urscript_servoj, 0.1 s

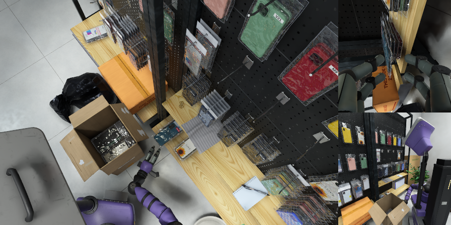R joints -9 112 47 123 -34 -76 107, 224 491 239, 34 91 -23, -8 -21 -97, 34, tips 18 -25 147, 18 25 147, -18 25 147, -18 -25 146. Torso joints 38. Camera 330 261 1801, -3 29 -95, 99 12 0
servoj([-0.1648, 1.9489, 0.8264, 2.1534, -0.5989, -1.3264, 1.8598])
rq_move(186)
set_thumb([0.018, -0.025, 0.147])
set_index([0.018, 0.025, 0.147])
set_middle([-0.018, 0.025, 0.147])
set_ring([-0.018, -0.025, 0.146])
set_torso([0.038])

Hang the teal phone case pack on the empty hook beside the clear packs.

servoj([-0.2072, 1.9173, 0.8204, 2.1187, -0.5917, -1.3336, 1.9125])
set_thumb([0.018, -0.025, 0.146])
set_index([0.018, 0.026, 0.147])
set_middle([-0.018, 0.026, 0.147])
set_torso([0.039])
